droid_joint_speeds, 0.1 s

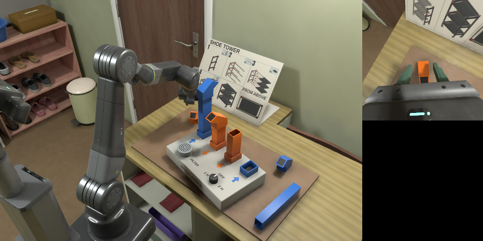R joints -1 31 81 13 41 -26, 651 -21 110, 44 16 -88, 33 -94 0, 54. Torso joints 393. Base. Camera -361 -626 956, 65 44 -62, 53 -85 -5

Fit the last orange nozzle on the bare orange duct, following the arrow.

[0.00, 0.05, 0.00, 0.01, -0.05, -0.02, 0.51, 0.000, 0.000, 0.000, 0.00]
